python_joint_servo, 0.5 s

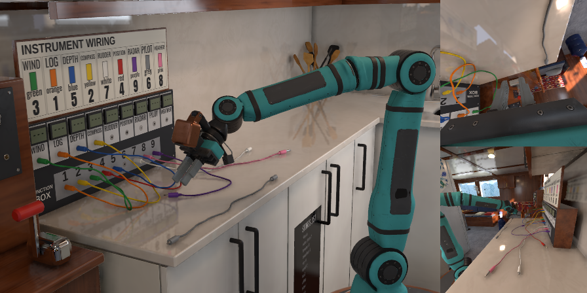R joints -39 -13 116 39 37 -56, 512 451 97, 26 72 -64, -94 33 -1, 23. Camera -210 1647 541, 44 -86 -25, -89 -45 -2
arm.servo_j([-0.686, -0.225, 2.022, 0.687, 0.641, -0.974])
arm.gripper.move(0.023)

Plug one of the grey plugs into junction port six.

arm.servo_j([-0.837, -0.138, 2.004, 0.817, 0.679, -1.179])
